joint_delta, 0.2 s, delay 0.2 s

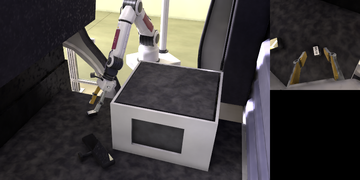R joints 52 39 106 -58 22 -88, 328 -530 67, -2 -49 -87, -100 3 0, 72. Camera 1581 -912 994, -75 39 -54, 46 89 0

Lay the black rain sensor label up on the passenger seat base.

R509524501432479565500
